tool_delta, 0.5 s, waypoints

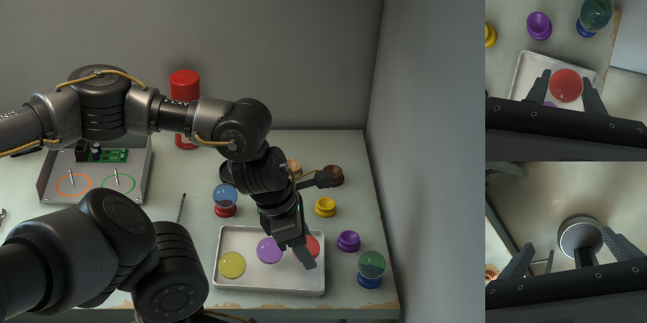R -78 700 425, 0 100 0, 0 0 -100, 110. L 111 901 825, 42 91 0, 0 0 -100, 49. Camera 954, 0 64 77, 100 1 0

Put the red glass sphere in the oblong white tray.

R499500500 L487501527500500500490
